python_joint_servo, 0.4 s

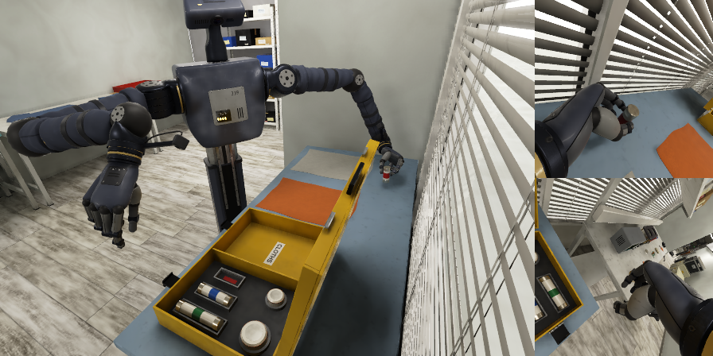R joints 82 65 -75 118 -130 97 -110, 524 -348 295, -4 -16 -99, 90 -44 4, 18, tips 15 24 124, 15 70 125, 7 44 74, -10 40 66, -22 39 59. L joints 19 87 -99 62 55 72 100, 303 590 73, 40 -79 -47, -90 -44 -1, 12, tips 15 -27 124, 16 -63 126, 6 -44 67, -10 -40 59, -21 -39 54. Torso joints 753. Base. Camera 1013 -243 622, -81 33 -48, 41 91 -7
right.servo_j([1.437, 1.129, -1.307, 2.052, -2.264, 1.687, -1.924])
right.gripper.move(0.018)
right.move_thumb(0.015, 0.024, 0.124)
right.move_index(0.015, 0.070, 0.125)
right.move_middle(0.007, 0.044, 0.074)
right.move_ring(-0.010, 0.040, 0.066)
right.move_little(-0.022, 0.039, 0.059)
left.servo_j([0.336, 1.520, -1.725, 1.084, 0.963, 1.250, 1.748])
left.gripper.move(0.012)
left.move_thumb(0.015, -0.027, 0.124)
left.move_index(0.016, -0.063, 0.126)
left.move_middle(0.006, -0.044, 0.067)
left.move_ring(-0.010, -0.040, 0.059)
left.move_little(-0.021, -0.039, 0.054)
torso.move(0.753)
base.move(0.000, 0.000, 0.000)

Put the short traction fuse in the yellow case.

right.move_thumb(0.015, 0.023, 0.124)
right.move_index(0.015, 0.069, 0.125)
right.move_middle(0.007, 0.044, 0.075)
right.move_little(-0.021, 0.039, 0.059)
left.servo_j([0.425, 1.781, -1.570, 1.605, 0.773, 0.832, 1.547])
left.gripper.move(0.000)
left.move_thumb(0.016, -0.042, 0.120)
left.move_index(0.018, -0.048, 0.121)
left.move_middle(0.006, -0.044, 0.063)
left.move_ring(-0.010, -0.042, 0.056)
left.move_little(-0.021, -0.040, 0.052)
